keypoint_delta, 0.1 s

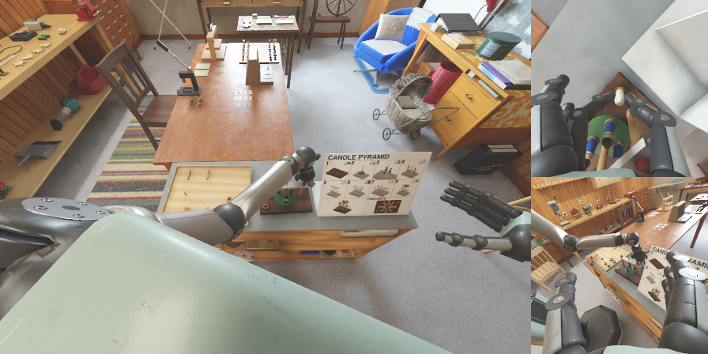R 399 389 169, -77 27 58, 63 14 77, 126, tips 0 -75 145, 23 74 147, 0 74 147, -23 74 147. L 182 756 489, 18 96 19, 66 3 -75, 8, tips 0 14 145, 23 -77 145, 0 -12 146, -23 -77 145. Base. Head 22 56. Camera 835, 0 83 56, 100 0 0

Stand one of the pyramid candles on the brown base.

R500500500500500501500500501 L500501500494500506505500494t500493497i500500500m500510496r500500500 B500500500 E500499
